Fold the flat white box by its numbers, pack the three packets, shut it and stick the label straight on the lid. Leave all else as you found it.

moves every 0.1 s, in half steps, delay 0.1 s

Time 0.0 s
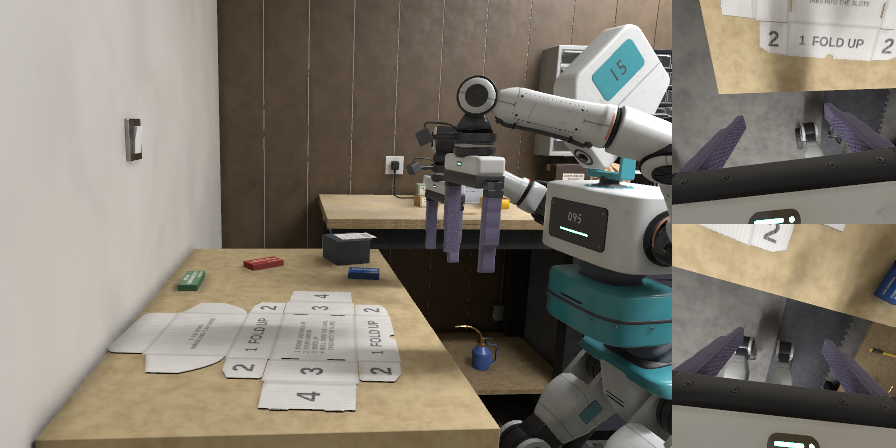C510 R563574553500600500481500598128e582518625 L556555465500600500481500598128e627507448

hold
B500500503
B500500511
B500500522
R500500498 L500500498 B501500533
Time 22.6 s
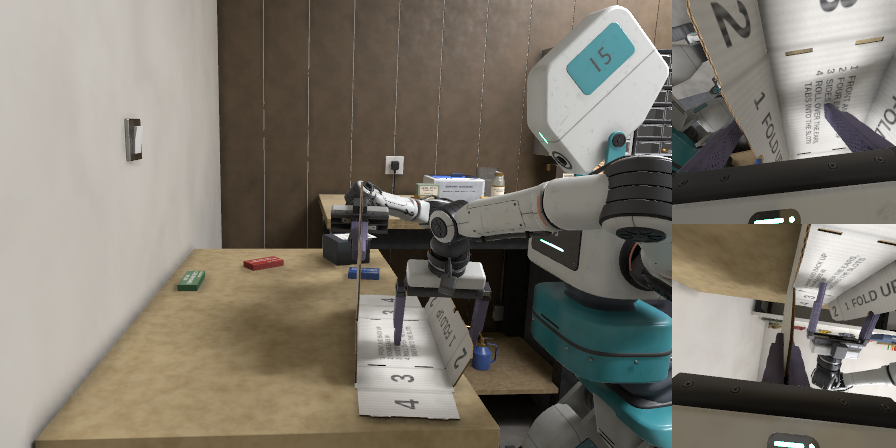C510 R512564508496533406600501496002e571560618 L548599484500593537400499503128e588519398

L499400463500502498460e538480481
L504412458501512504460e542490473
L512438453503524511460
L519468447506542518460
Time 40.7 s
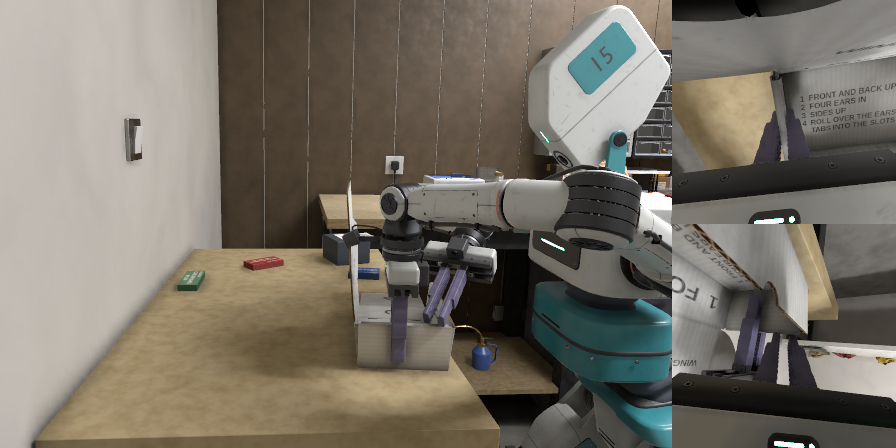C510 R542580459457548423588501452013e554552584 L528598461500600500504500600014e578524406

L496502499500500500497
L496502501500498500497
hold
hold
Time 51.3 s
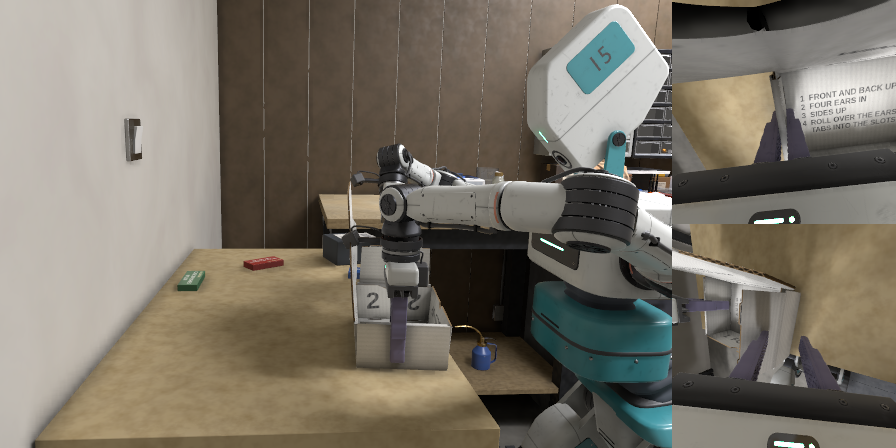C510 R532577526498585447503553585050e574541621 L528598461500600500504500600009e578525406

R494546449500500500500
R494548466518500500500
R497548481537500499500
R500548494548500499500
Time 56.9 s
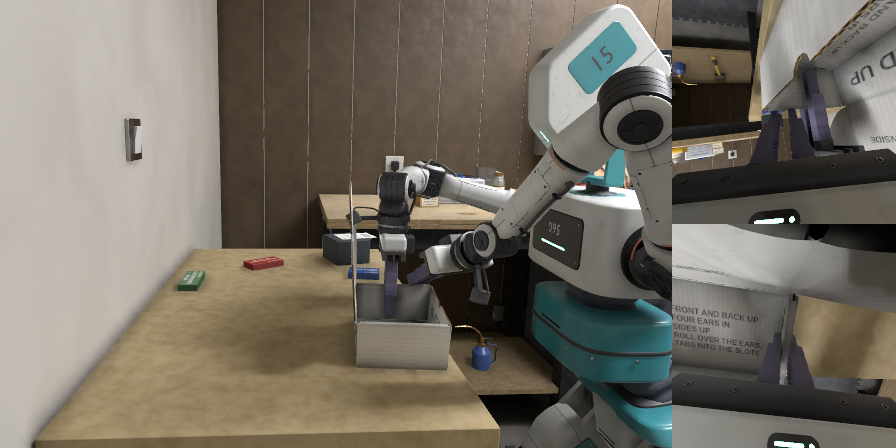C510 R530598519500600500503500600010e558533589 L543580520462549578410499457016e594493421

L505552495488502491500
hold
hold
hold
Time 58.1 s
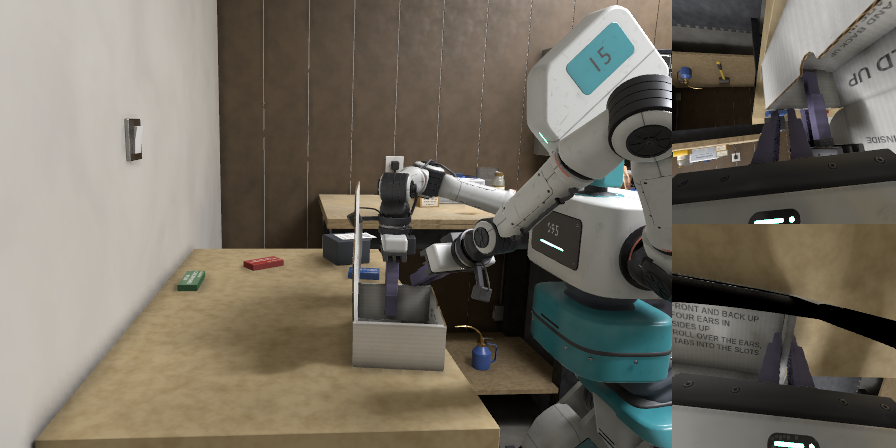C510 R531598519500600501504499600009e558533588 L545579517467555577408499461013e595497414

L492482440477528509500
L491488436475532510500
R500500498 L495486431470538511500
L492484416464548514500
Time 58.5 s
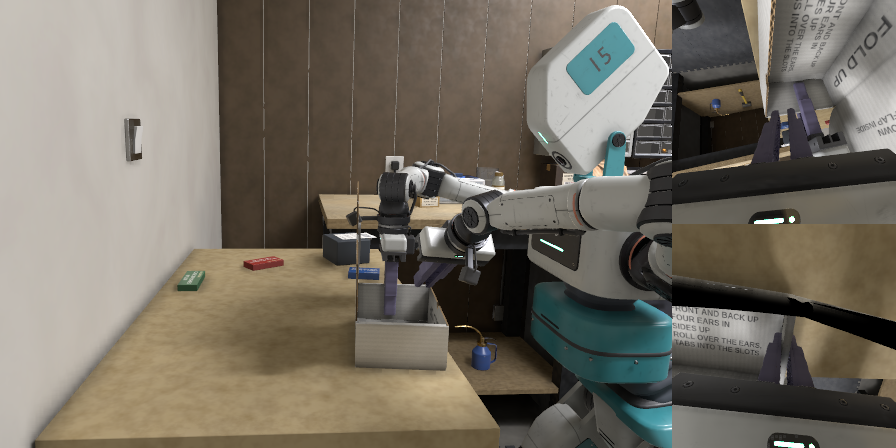C510 R530598519500600500504500600009e558533589 L545576503479566572402487483013e596520391

L493482403459554515500
L494482402459556515500e496490507
R500498500 L494480402459556515500e492478516
R500496500 L492480401457556516500e488474522
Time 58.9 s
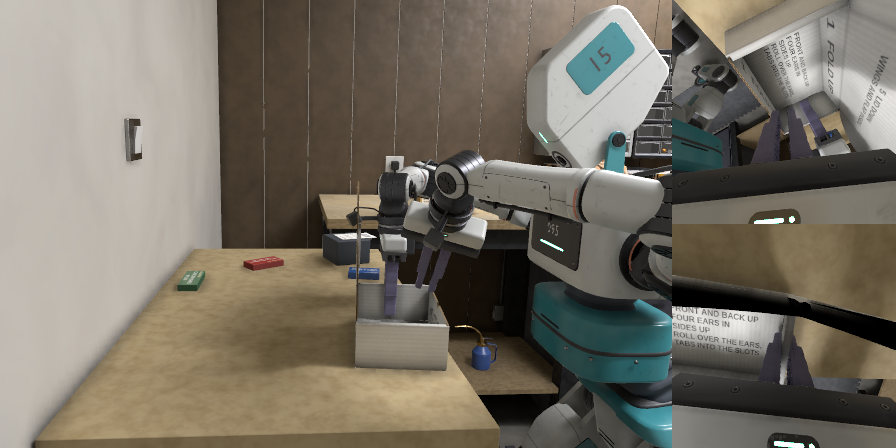C510 R530598519500600500504500600009e558533589 L543572483496583555406477527013e596523389

R500492500 L490482401457554516500e490474522
R500490500 L492482401457554516500e493474521
R500490500 L492484416462546513500
R500490500 L493488438470534511500e500476515
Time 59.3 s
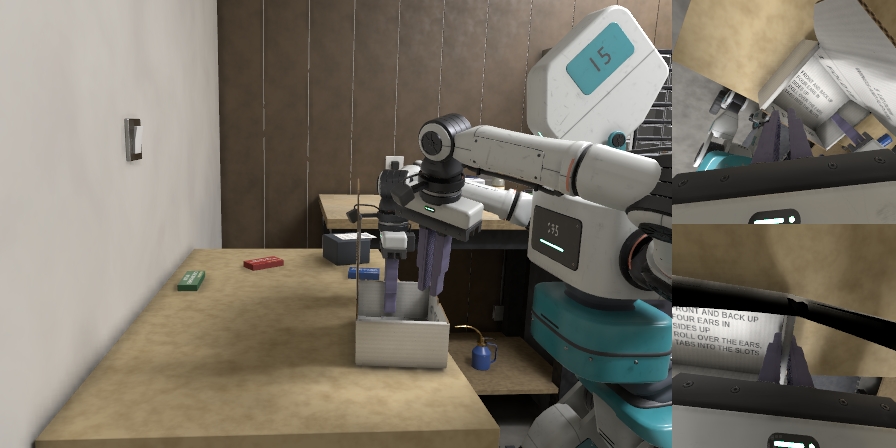C510 R530596519500600501504500600009e558532588 L541567461502596529429481568013e595518393

R500494500498500500500 L495494464482520508500e504480509
L498498485e503490505
R500500500
L500500500498500500500
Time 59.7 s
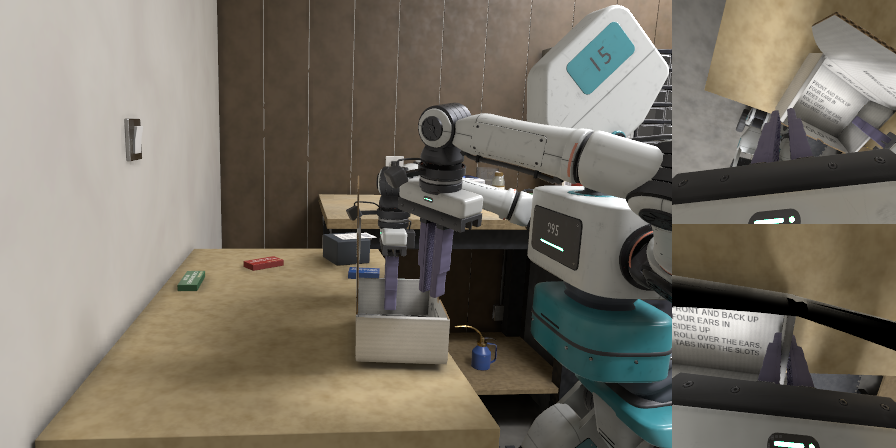C510 R530595519500600500504500600009e558531589 L540566455501598518439486578013e595515395

L500500500
hold
B504500505
B513500518
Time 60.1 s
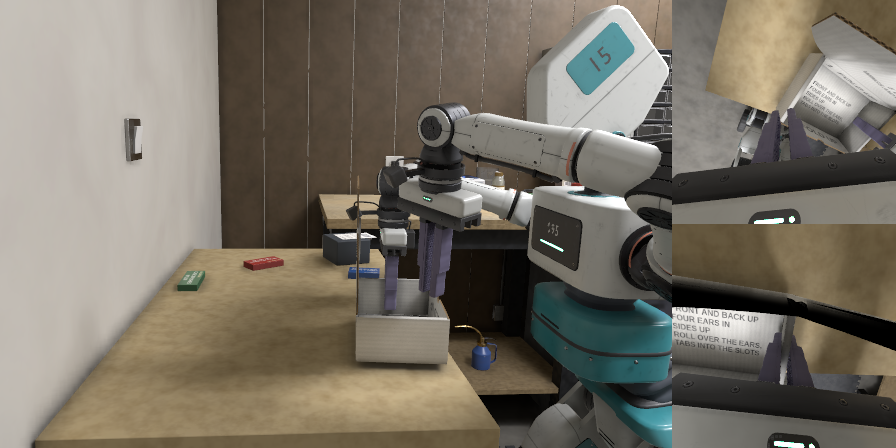C510 R530595519500600500504500600009e558532589 L540566455501598517439487578013e595515395

B526501535
R497502497 L499502498 B538502550
L499502496 B546502560
B549503565
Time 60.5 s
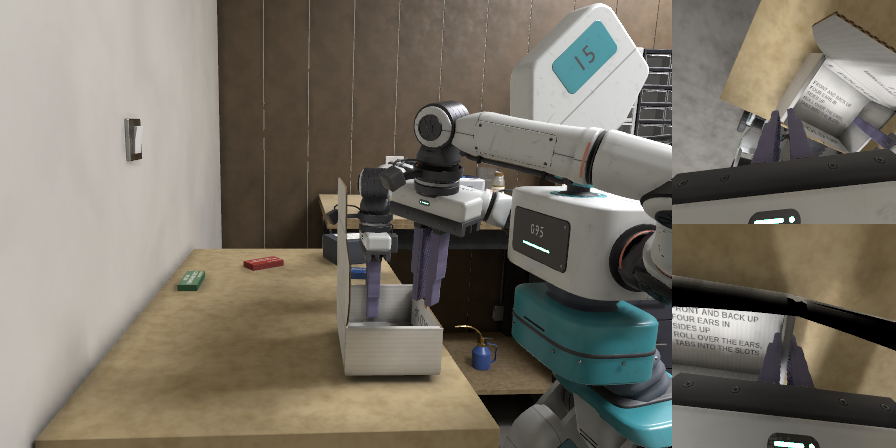C510 R517595503500600500492500600009e541532579 L535566441499599517430487570013e596515389

R500500498 B548503564
B543502559
B535502548
R501498502 B525501534
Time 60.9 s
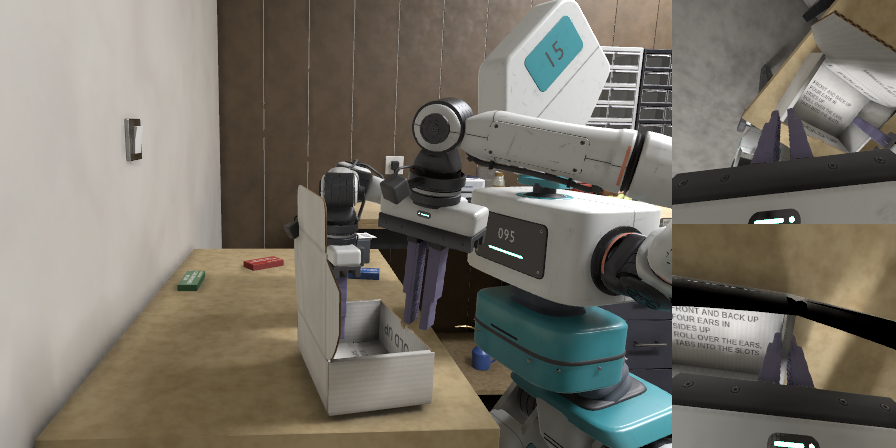C510 R501595476500600500473500596009e509532554 L529566418496598517418487556013e600515379

B512500516
R501498504 L499500504
hold
hold
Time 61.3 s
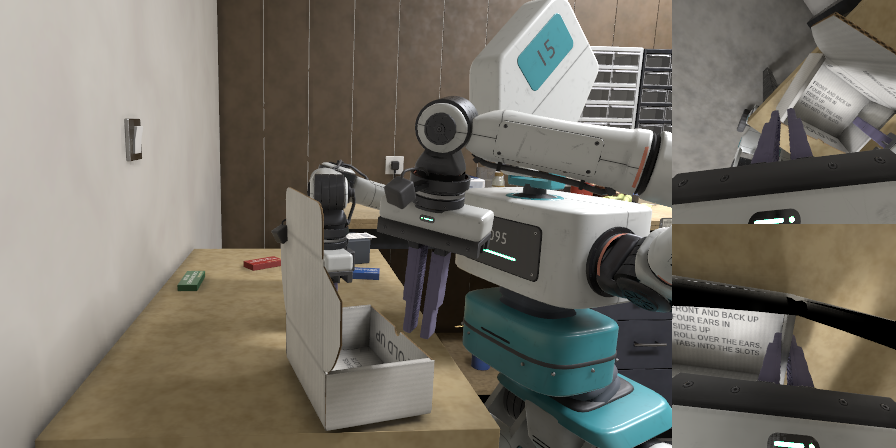C510 R498595470500600500469500595009e499532544 L529566413495598517416487552013e601515376

R499500498
hold
hold
R490500508 L491500510
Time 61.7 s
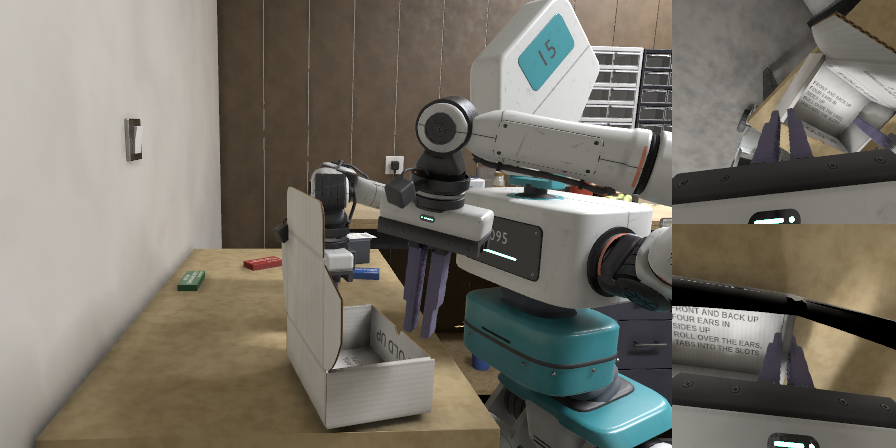C510 R498595470500600500469500595009e500532545 L529566413495598517416487552013e601515376

R475500518500498500500 L478502523500498500500
R459500531498496500500 L461504542500494500500
R447500540498494500500 L449504555500492500500
R439498545500494500500 L443502562500492500500
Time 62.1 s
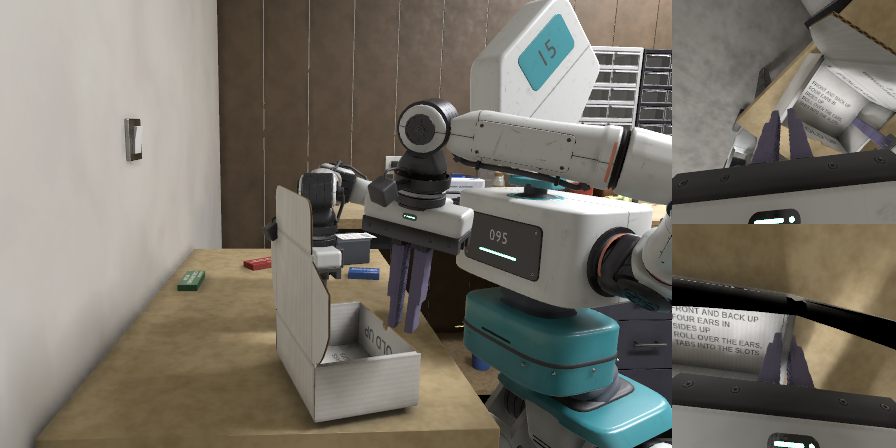C510 R491595475500600500467500594009e499532549 L523567420495599516414487550013e596514379

R439498545500494500500 L438502565500492502500e441482547
R439500545500494502500 L440504566500492502500e442484550
R439500545500494502500 L450504553500496500517e450490543
R447504538500496500500 L496500499498506500500
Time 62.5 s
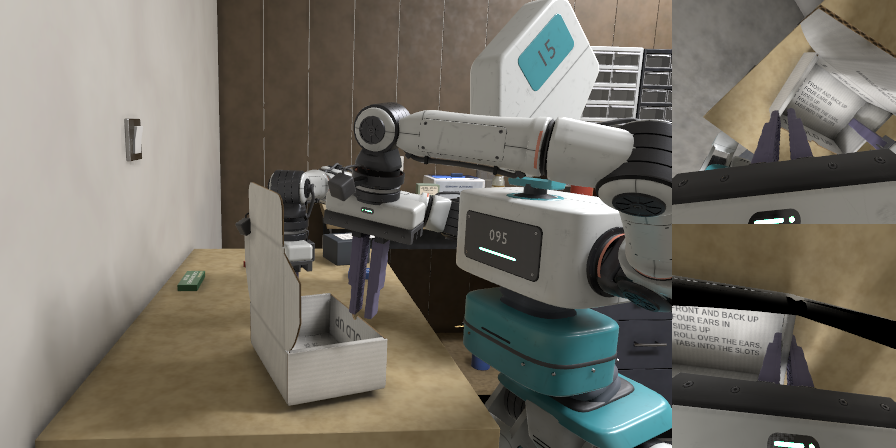C510 R478595485500600500462500593009e499535556 L510567434494599515411488545013e582510389

R460510529500496500500 L546496441494514500500
R480512516 L571492415490520500500
R493512504500500502526 L573492413490522498500
R498508500500500500500 L571494415490522498500e567510461
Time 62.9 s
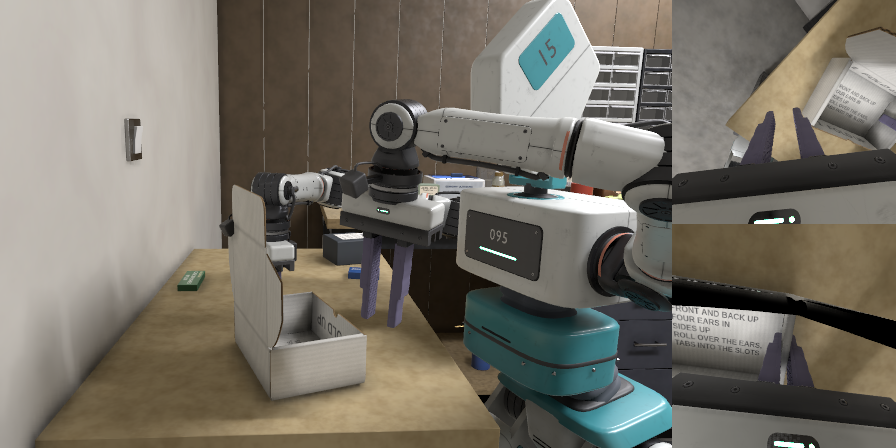C510 R471597490500600500460500592009e499536560 L519567422496599511417491555030e587511385

R500502498 L571494413488520497500e568510466
L571494415489520495500e564514468
R502498500 L568496418489520495500e561518472
R502480500 L553496435493516496500e548516479
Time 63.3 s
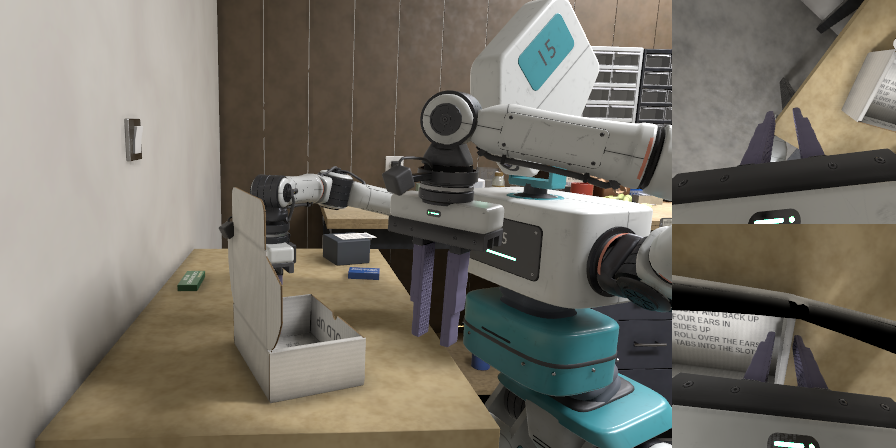C510 R471598490500600500460500592035e499537560 L534565403499600504427496568030e602514376

R500454500 L535496457495510497500
R498428500 L517498480497506497500
R500410502500502500540 L506500493
R500410510502504500540 L502500499498500500500
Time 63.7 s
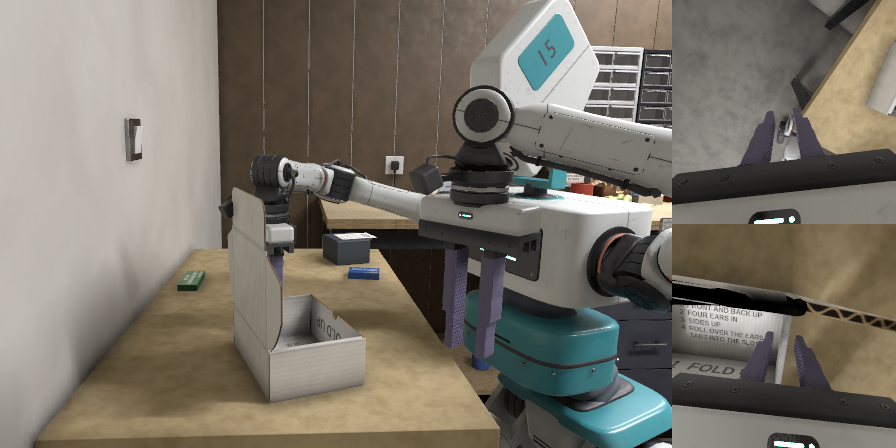C510 R471586490500600500460500592045e499533559 L541565395500600501432500573030e610517373

R500424525503510503540 L500500500
R498452559505524503540e516468537
R491476595509540506533e523466565
R476494612510550511500e522482576
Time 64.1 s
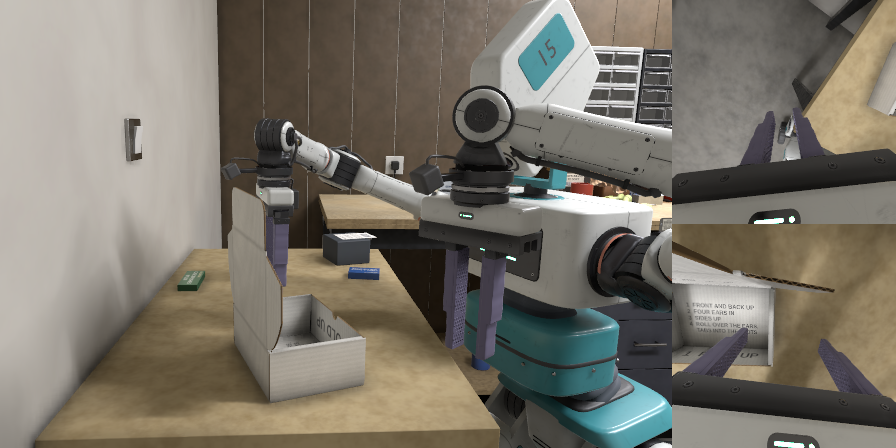C510 R470572500498600503473497596125e502525562 L541565395500600500432500573030e610516373

R459504614509552513500e520496569
R440512607507552514500
R428516599506552516500
R421518596506552516500 L500500500
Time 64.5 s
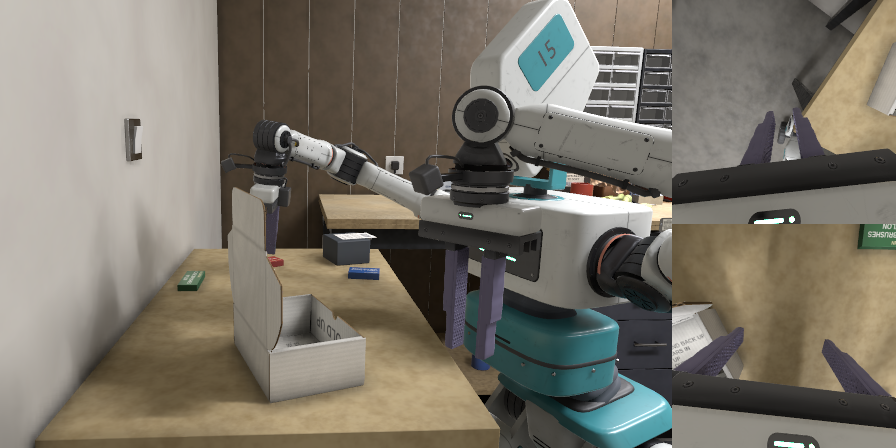C510 R460573524490599511513491599128e507523577 L541565395500600500432500573030e610517373

R419520593506552516500
R417520593506550518500
R417520593508550518500
R418520591508550518500e497506495
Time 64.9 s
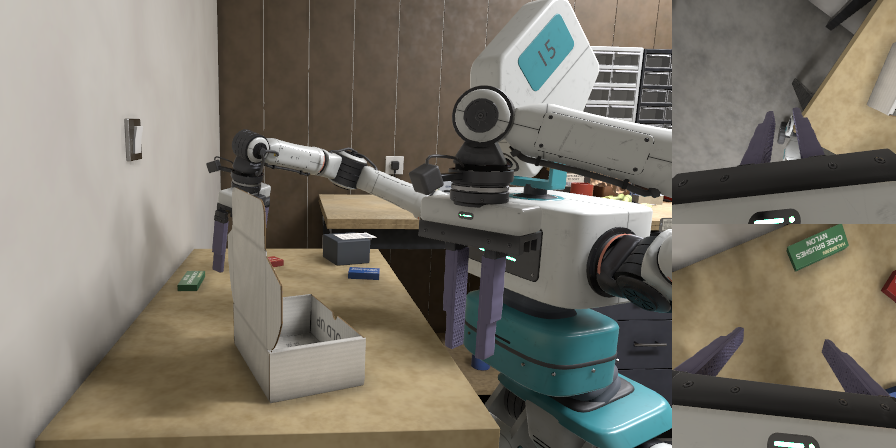C510 R443578545485597520551490585128e507527581 L541565395500600500431500573030e610517373

R418518591507550520500
R418518591505548520500
R420520587506546518500
R435514570504538516500
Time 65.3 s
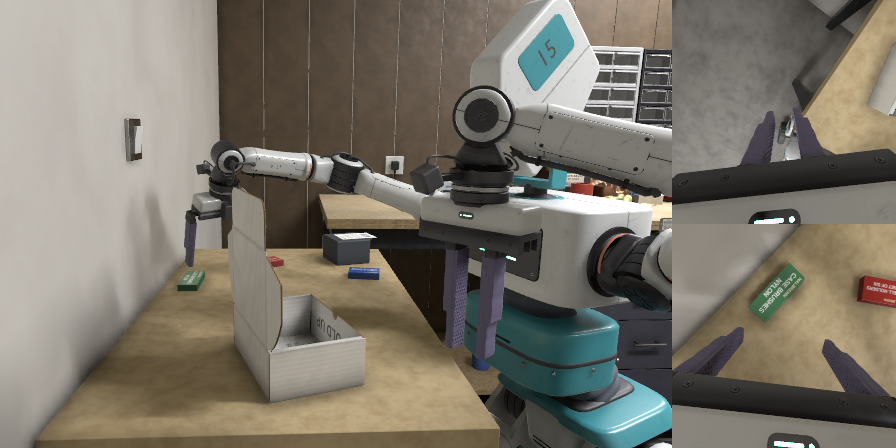C510 R426582566482594531580496560128e505529578 L541565395500600500431500573030e610516373

R455508547503526511500
R476504523504514507500
R490502506
hold
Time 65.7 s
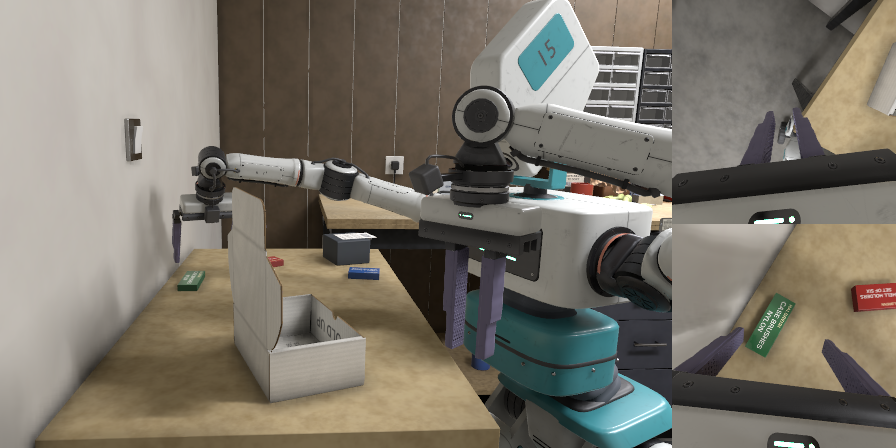C510 R418584575482591537590500544128e502532570 L541565395500600500431500573030e610517373

hold
R496518507
R491536518
R488548524498498500500
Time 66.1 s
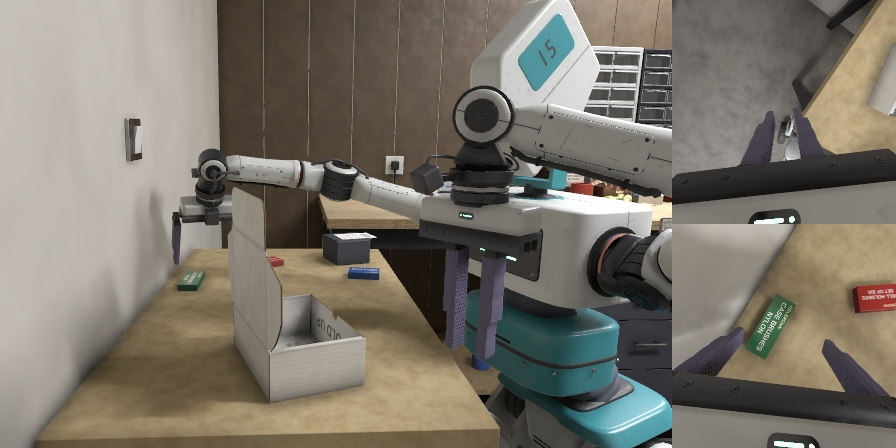C510 R417586576482591537589500545128e502533571 L541565395500600500432500573030e610516373

R488548524
R491546520
R492540515
R493530511
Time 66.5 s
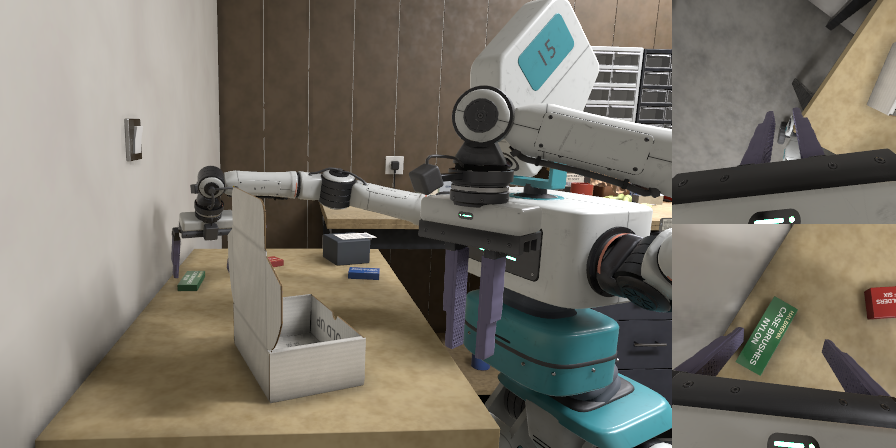C510 R415597581482592536589500545128e501538572 L541565395500600500432500573030e610517373

R496520507
R497508503
hold
R500500500
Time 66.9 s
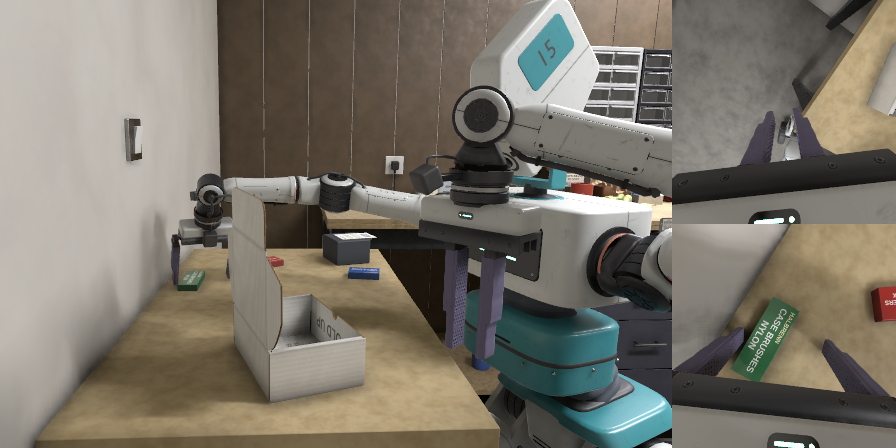C510 R414600582482592536589500545128e500540572 L541565395500600500431500573030e610517373

R500500500502500500497
hold
R500500500500500500500
R500500500500500500497
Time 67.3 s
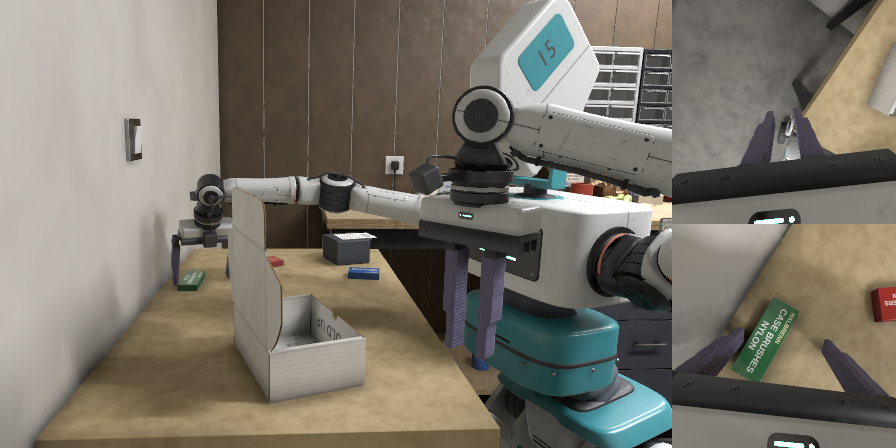C510 R414600582481591537589500545125e500540572 L541565395500600500431500573030e610517373

R500500500500500500497
R500500500500500500497
R500500500500500500497
R500500500500500500497
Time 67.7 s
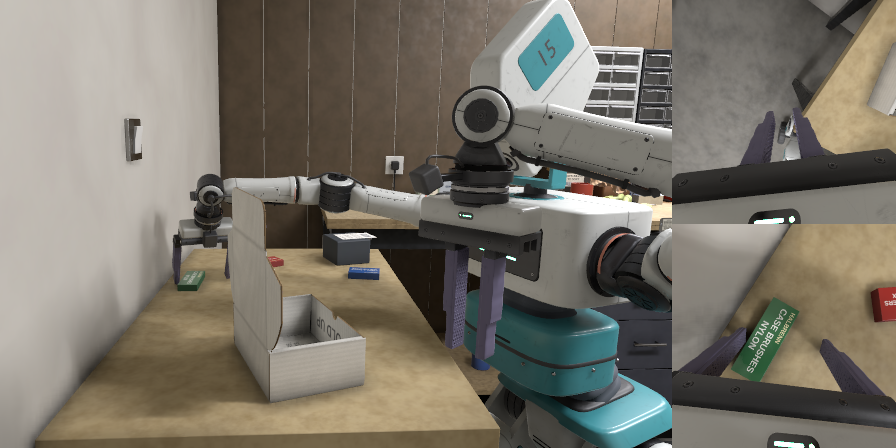C510 R414600582481591536589500545119e500540572 L541565395500600500431500573030e610517373

R500500500500500500497
R500500500500500500497
R500500500500500500497
R500500500500500500497
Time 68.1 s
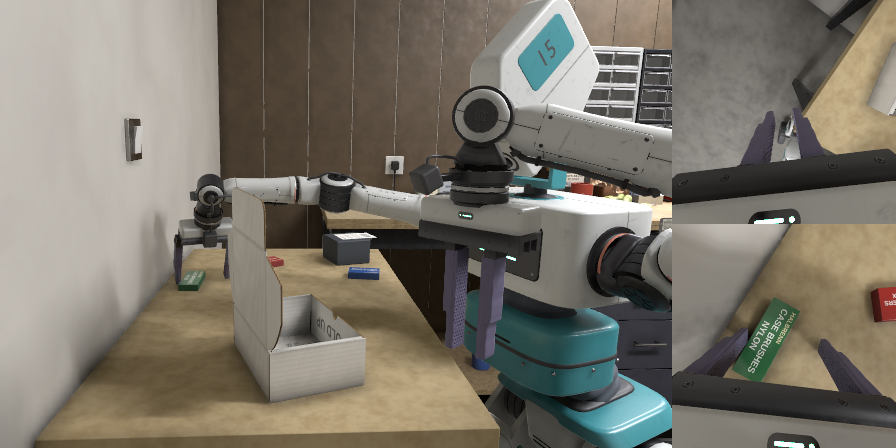C510 R414600582481591537589500545113e500540572 L541565395500600500432500573030e610516373

R500500500500500500497
R500500500500500500497
R500500500500500500497
R500500500500500500497
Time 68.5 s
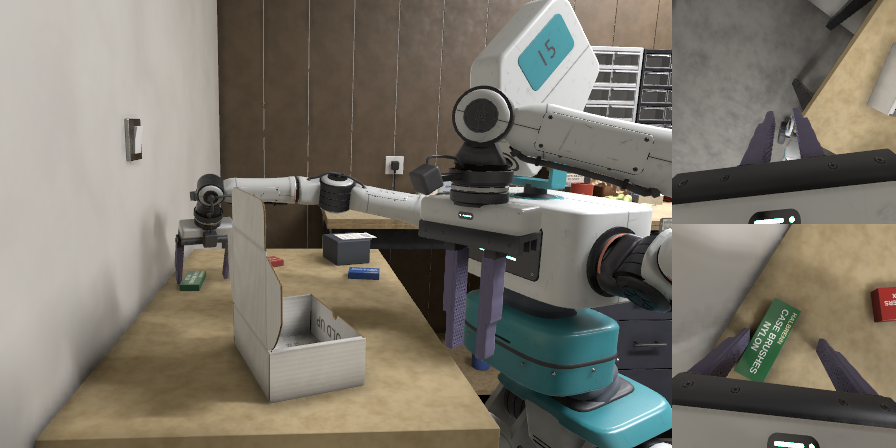C510 R414600582481591537589500545107e500540572 L541565395500600500432500573030e610516373

R500500500500500500497
R500500500500500500497
R500500500500500500497
R500500500500500500497
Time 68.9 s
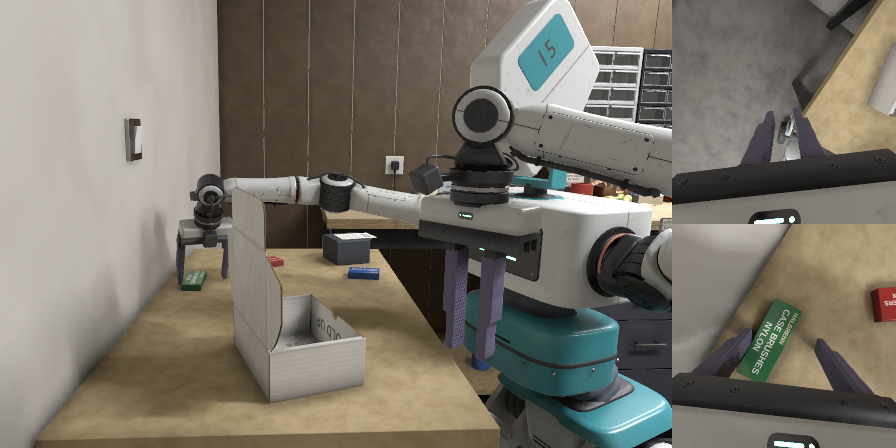C510 R414600582481591537589500545101e500540572 L541565395500600500432500573030e610516373

R500500500500500500497
R500500500500500500497
R500500500500500500497
R500500500500500500497
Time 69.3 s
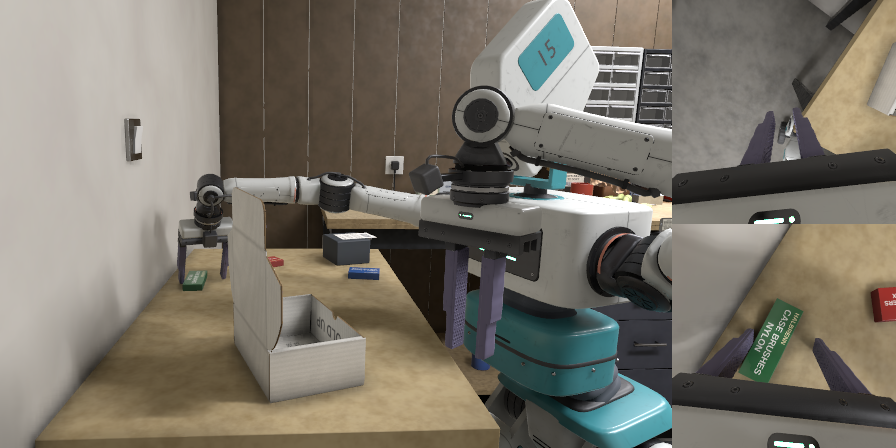C510 R414600582481591537589500545095e500540572 L541565395500600500431500573030e610517373

R500500500500500500497
R500500500500500500497
R500500500500500500497
R500500500500500500497
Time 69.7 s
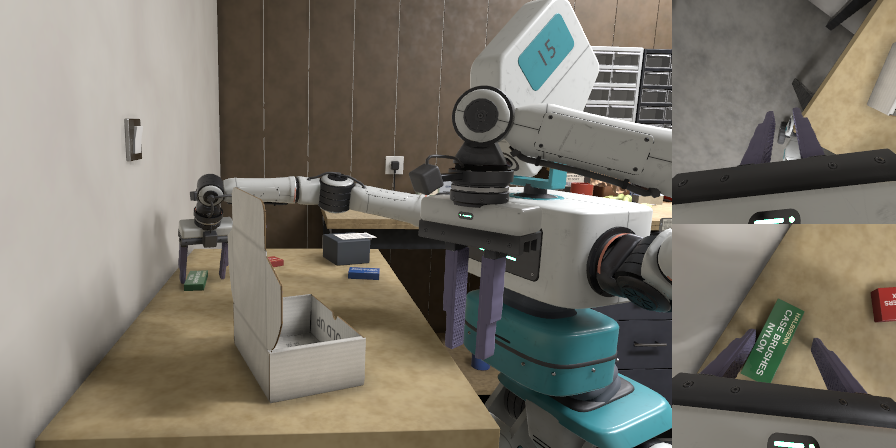C510 R414600582481591537589500545089e500540572 L541565395500600500431500573030e610517373

R500500500500500500497
R500500500500500500497
R500500500500500500497
R500500500500500500497
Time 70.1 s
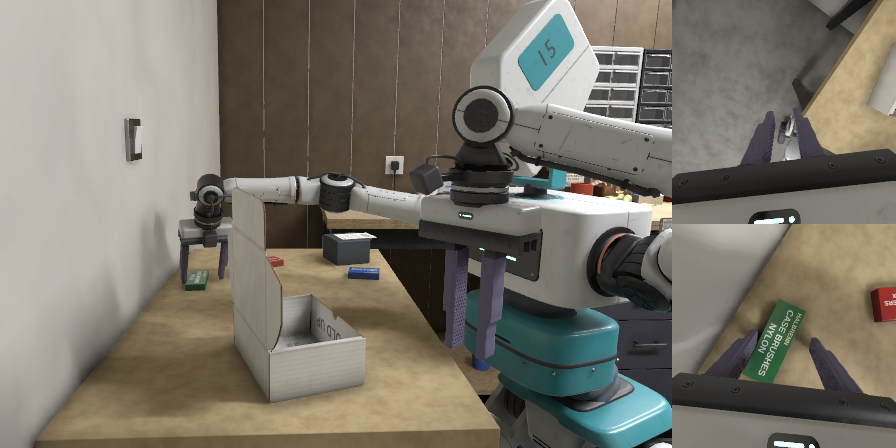C510 R414600582481591537589500545083e500540572 L541565395500600500431500573030e610517373

R500500500500500500497
R500500500500500500497
R500500500500500500497
R500500500500500500497
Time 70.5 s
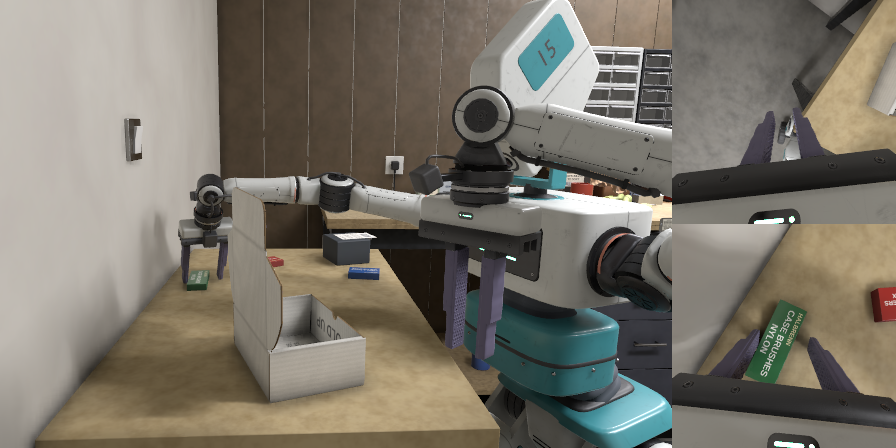C510 R414600582481591537589500545077e500540572 L541565395500600500432500573030e610517373

R500500500500500500497
R500500500500500500497
R500500500500500500497
R500500500500500500497
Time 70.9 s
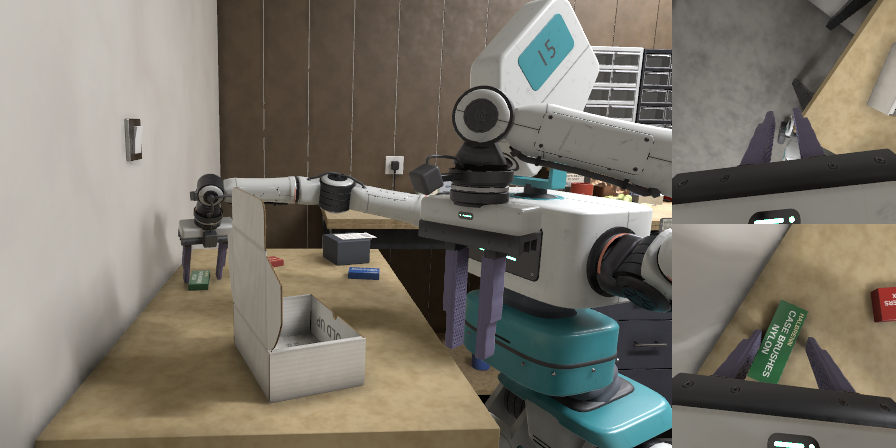C510 R414600582481591537589500545071e500540572 L541565395500600500432500573030e610517373

R500500500500500500497
R500500500500500500497
R500500500500500500497
R500500500500500500497
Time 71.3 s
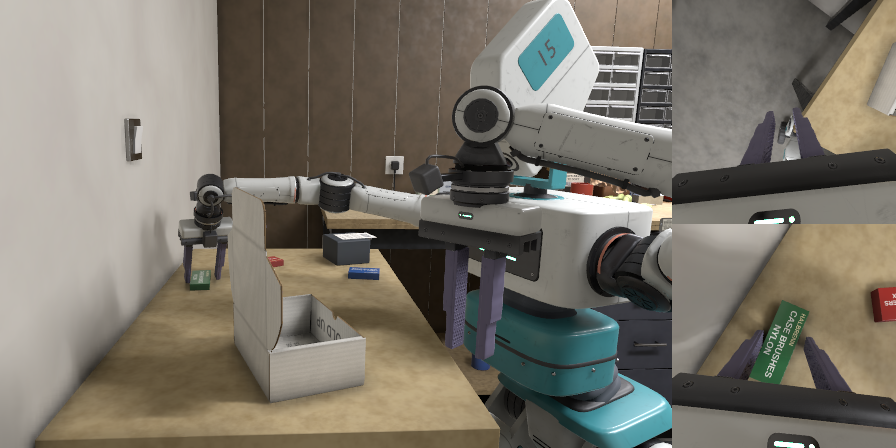C510 R414600582481591537589500545065e500540572 L541565395500600500432500573030e610517373

R500500500500500500497
R500500500500500500497
R500500500500500500497
R500500500500500500497
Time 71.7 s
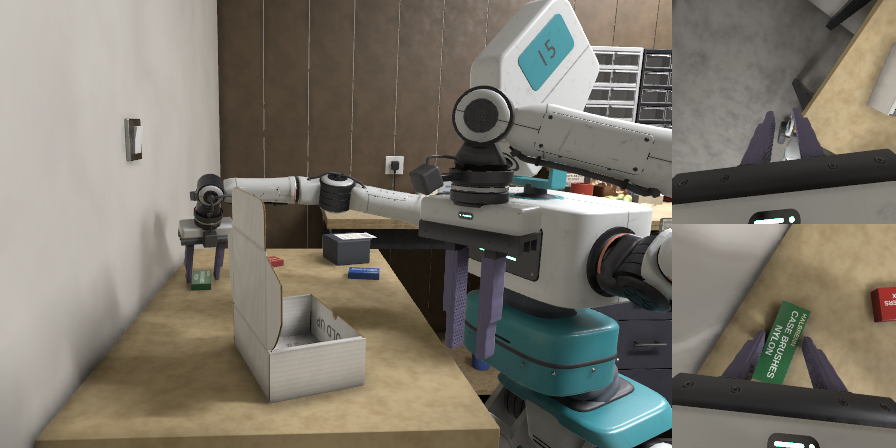C510 R414600582481591537589500545059e500540572 L541565395500600500432500573030e610517373

R500500500500500500497
R500500500500500500497
R500500500500500500497
hold
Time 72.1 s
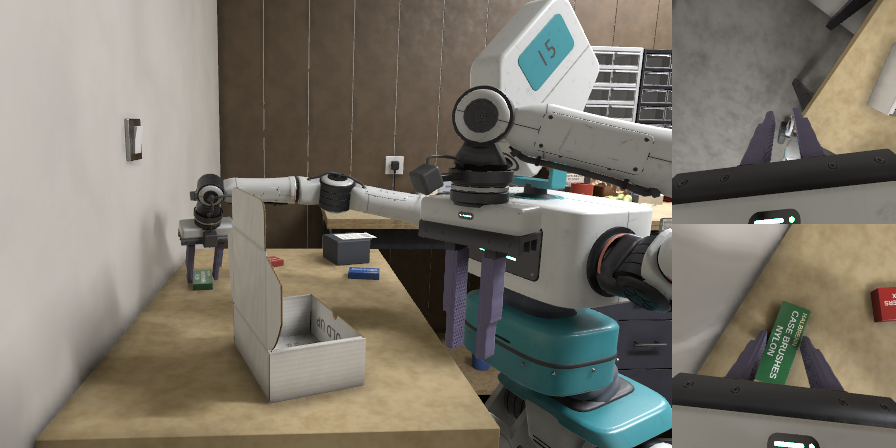C510 R414600582481591537589500545053e500540572 L541565395500600500432500573030e610517373

R500500500500500500497
hold
R500502500500500500497
hold
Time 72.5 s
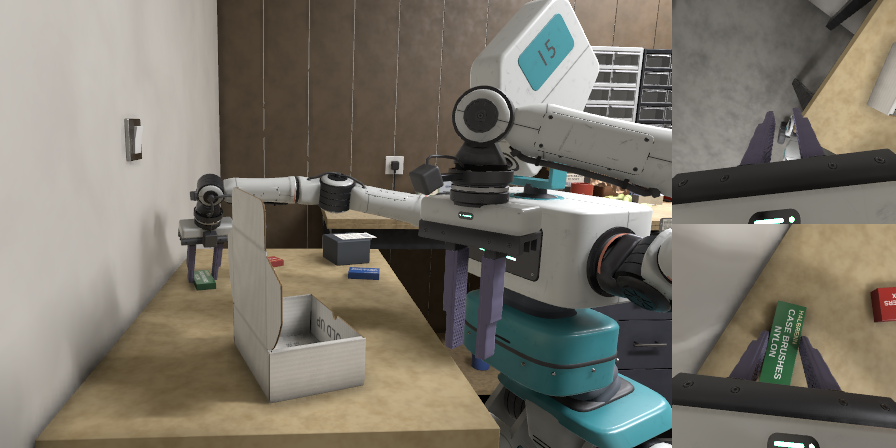C510 R414600582481591537589500545048e500540572 L541565395500600500432500573030e610517373

R500500500500500500497
R503490497
R507472489500500500497
R512446478
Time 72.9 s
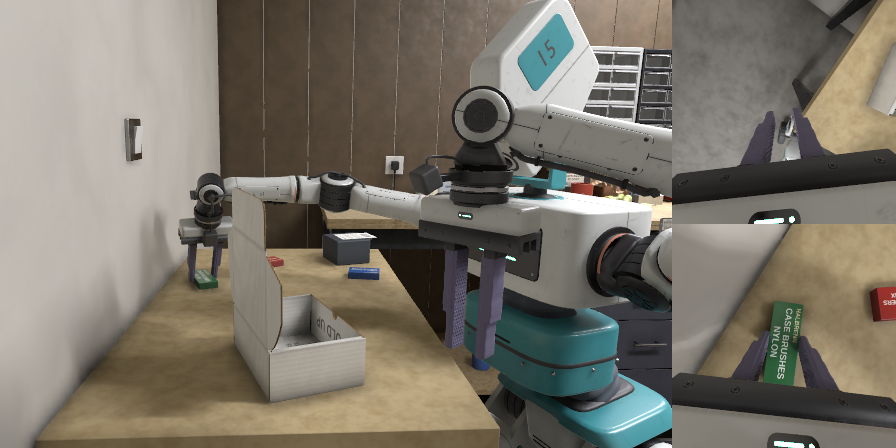C510 R414599582481591537589500545047e500540572 L541565395500600500432500573030e610517373

R516422467500500500497
R525410459
R535410449
R548416442
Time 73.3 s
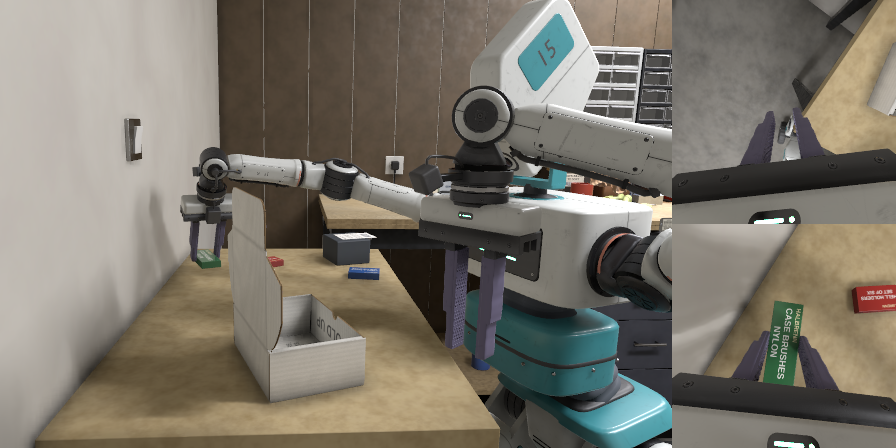C510 R419582574481591536589500545047e502533572 L541565395500600500431500573030e610516373

R558426432499502498500
R566438424
R572454417500502500500e515464500
R575464414e516460494
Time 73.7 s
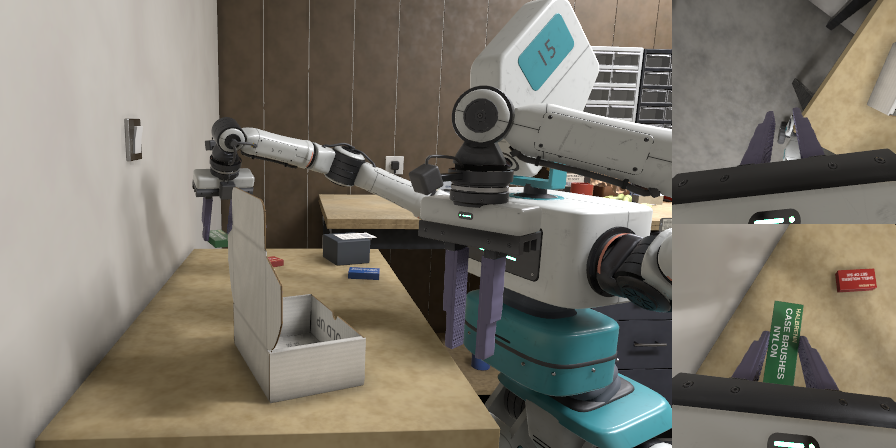C510 R432566558481591536589500545047e505524573 L541565395500600500431500573030e610516373

R578472410500502498500e517454480
R579476408499504498500e517452471
R578478410e521450464
R578482410499502498500e518458461
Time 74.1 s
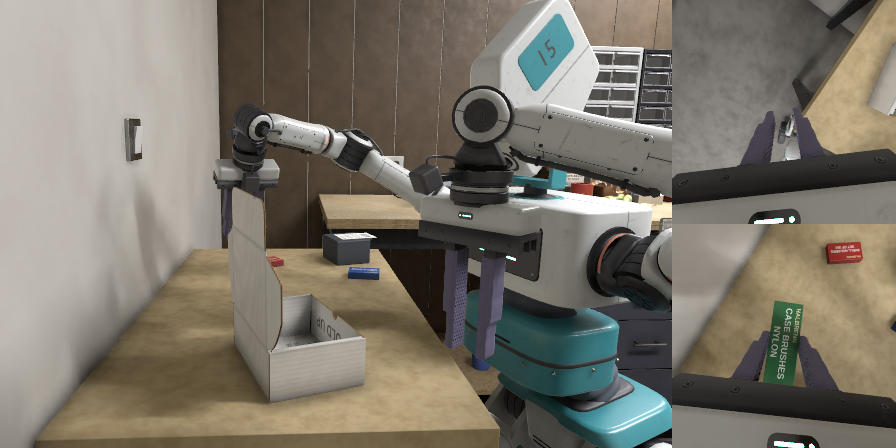C510 R448560539482591537590501543047e509514570 L541565395500600500432500573030e610516373

R579492408e513470458
R577510408499502498500e514470452
R572528409e511476447
R567534405498502500500
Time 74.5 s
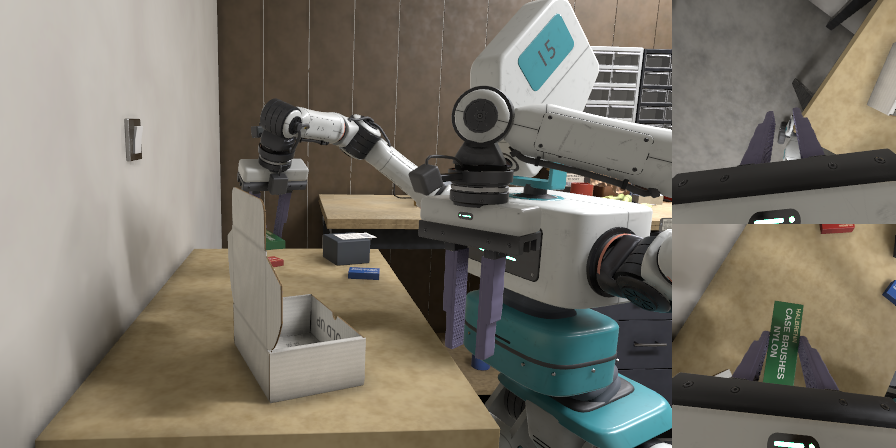C510 R465560519483591537591500542047e513506560 L541565395500600500432500573030e610517373

R562536402
R557534397499502498500
R553530396
R552530398500502500500
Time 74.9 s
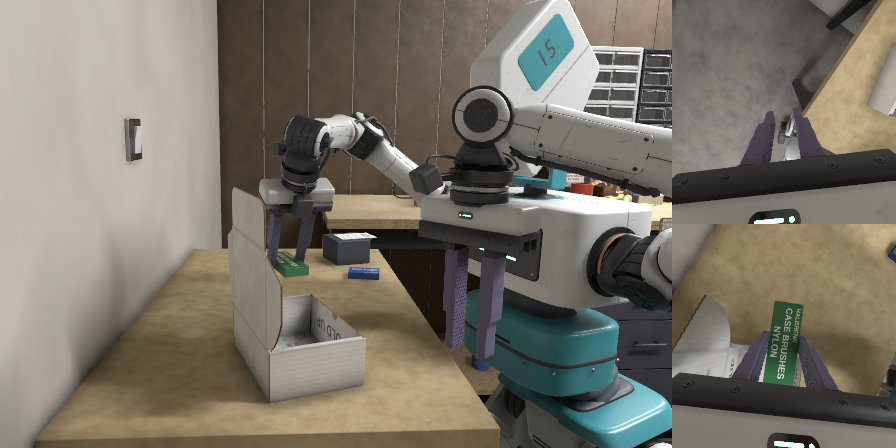C510 R478567497484591537591500541047e513505545 L541565395500600500431500573030e610516373

R550530399e518512410
R537540418
R517560449498500500500
R500578473
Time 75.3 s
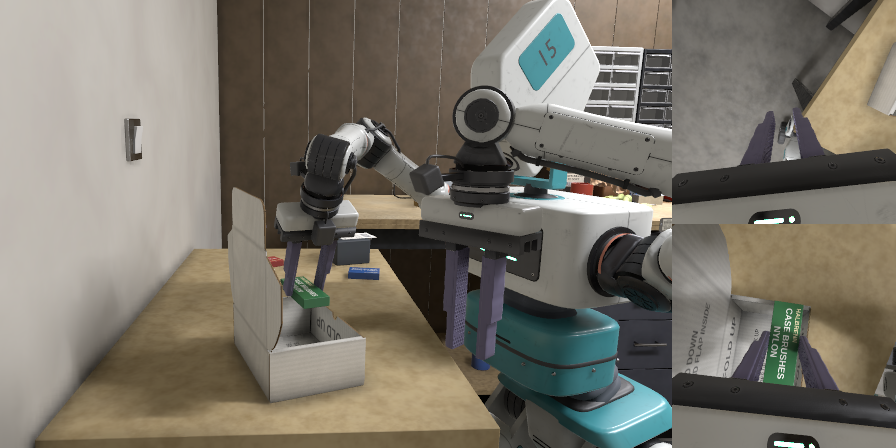C510 R487575477484591538592500540047e515509526 L541565395500600500431500573030e610516373

R491588487
R491582494
R494566499
R496546501
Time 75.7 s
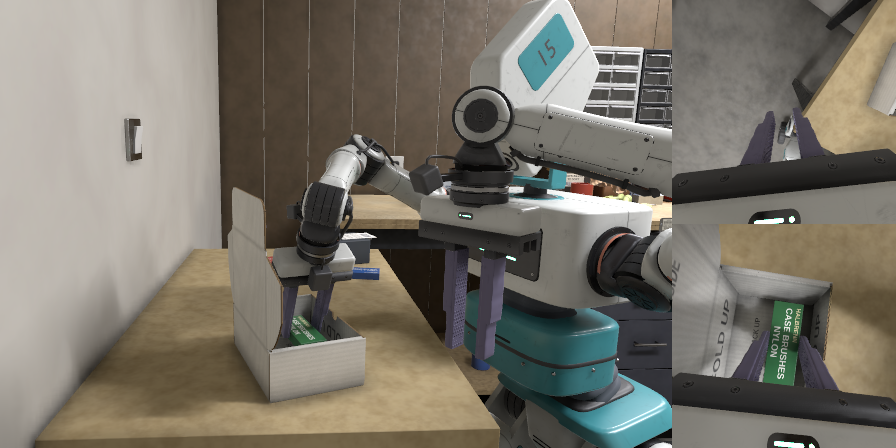C510 R485593474484591538592500540047e512517521 L541565395500600500432500573030e610516373

R498530500
R500516500500500500514
R500506500
hold
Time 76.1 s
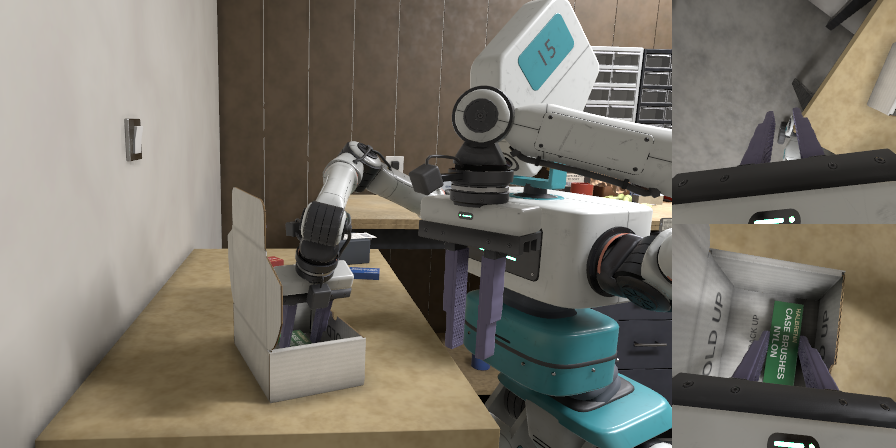C510 R485599474484591538592500540047e510520521 L541565395500600500431500573030e610516373

hold
hold
hold
hold
hold
